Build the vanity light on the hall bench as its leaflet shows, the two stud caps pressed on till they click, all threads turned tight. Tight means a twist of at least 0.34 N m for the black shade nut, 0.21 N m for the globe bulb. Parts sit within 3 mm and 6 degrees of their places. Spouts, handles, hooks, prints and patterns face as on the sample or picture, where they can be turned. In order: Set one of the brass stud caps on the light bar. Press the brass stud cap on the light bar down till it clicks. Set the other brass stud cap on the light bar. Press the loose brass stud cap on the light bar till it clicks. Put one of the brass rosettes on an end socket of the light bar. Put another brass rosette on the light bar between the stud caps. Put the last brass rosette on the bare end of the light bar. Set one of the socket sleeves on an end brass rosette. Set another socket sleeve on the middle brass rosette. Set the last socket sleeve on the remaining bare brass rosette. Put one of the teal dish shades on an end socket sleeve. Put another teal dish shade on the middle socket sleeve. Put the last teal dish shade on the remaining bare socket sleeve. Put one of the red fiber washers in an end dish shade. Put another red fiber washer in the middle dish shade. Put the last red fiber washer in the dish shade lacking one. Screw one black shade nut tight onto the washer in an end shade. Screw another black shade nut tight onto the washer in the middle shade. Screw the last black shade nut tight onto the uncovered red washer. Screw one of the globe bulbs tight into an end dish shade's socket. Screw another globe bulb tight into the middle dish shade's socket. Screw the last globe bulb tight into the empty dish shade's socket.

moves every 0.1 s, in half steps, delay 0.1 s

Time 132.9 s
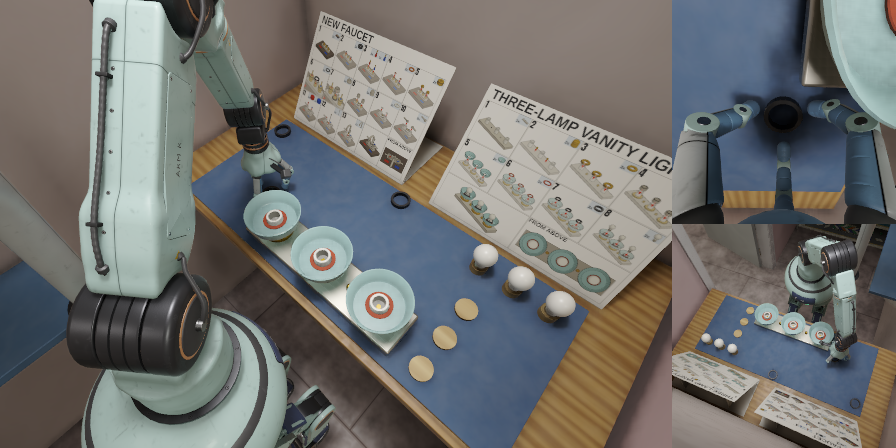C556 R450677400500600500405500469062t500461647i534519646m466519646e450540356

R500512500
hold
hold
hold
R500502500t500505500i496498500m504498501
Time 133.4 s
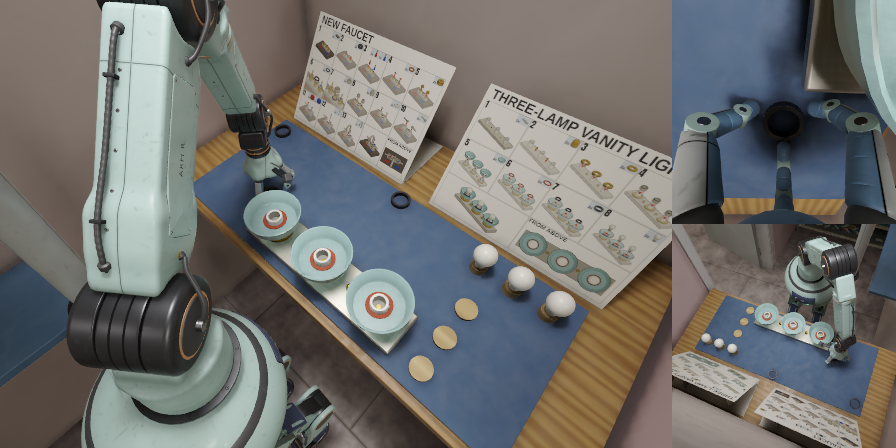C556 R450678400500600500405500469062t500461647i534519646m466519646e450541357

hold
Rt500506500i496498500
Rt500506500i496498500m505497500
Ri496498500
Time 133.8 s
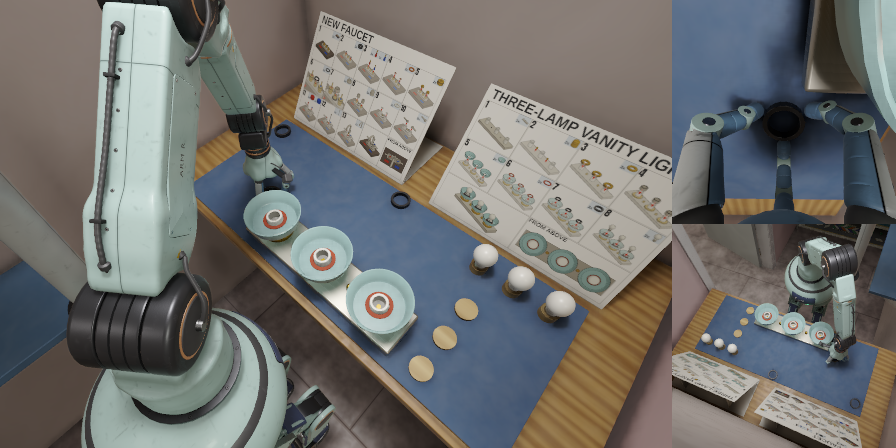C556 R450679400500600500405500469051t500467647i530517646m471517647e450541357

Rt500502499i498499500m503499499
Rt500505499i494497499m506496498
Rt500508497i491495497m510494496
Rt500509497i490494496m511493496
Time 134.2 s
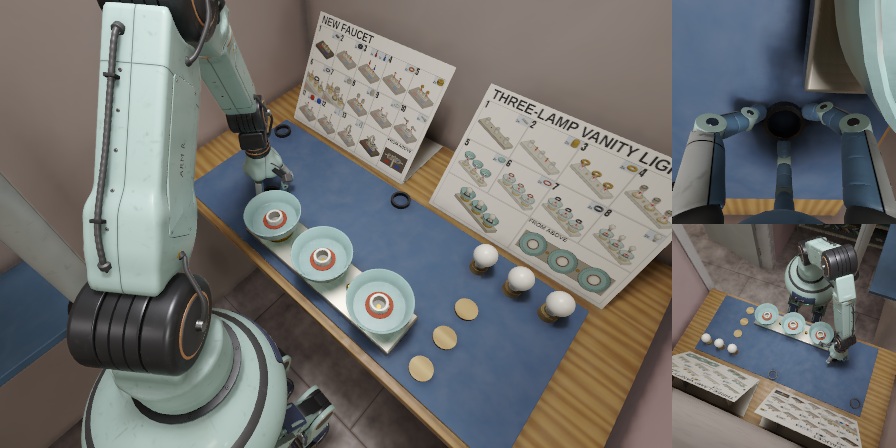C556 R450679400500600500405500469045t500470646i527515646m473516646e450541357

hold
R500498500i491495497
R500484500i490495497
R500462500m511493496
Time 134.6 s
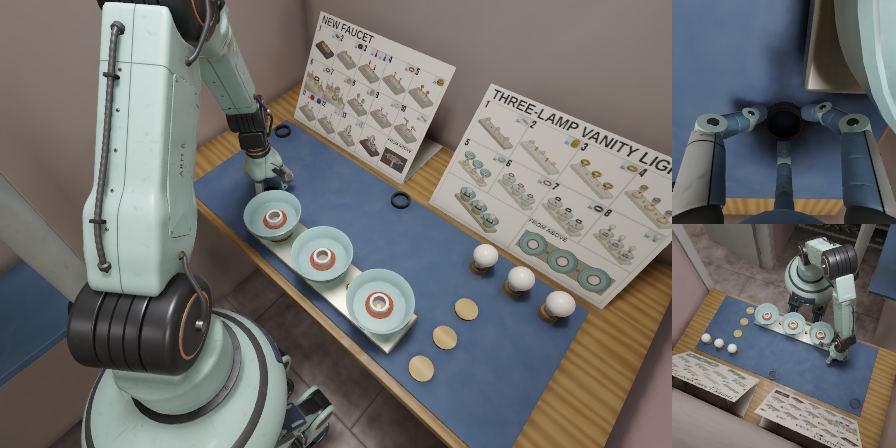C556 R450677400500600500405500469044t500471646i526515646m474515646e450540356

R500432500
R502412498
R503402490500494502500
R505402478500486502500
